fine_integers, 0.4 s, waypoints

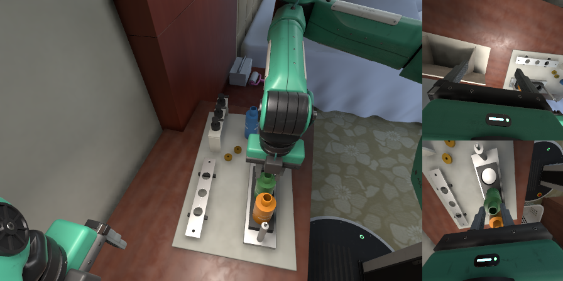R 436 -53 950, 0 -1 -100, -100 -3 0, 35. L 663 252 1062, 0 0 -100, 0 -100 0, 110. Camera 472 227 1414, 22 -59 -78, -96 -26 -7
43621,-5312,94969,22528,-21788,23,3496,66275,25235,106151,-31407,-16,36,11000

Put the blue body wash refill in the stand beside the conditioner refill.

45452,-11735,97803,22528,-21791,11,3496,66239,25236,106171,-31402,-17,16,11000
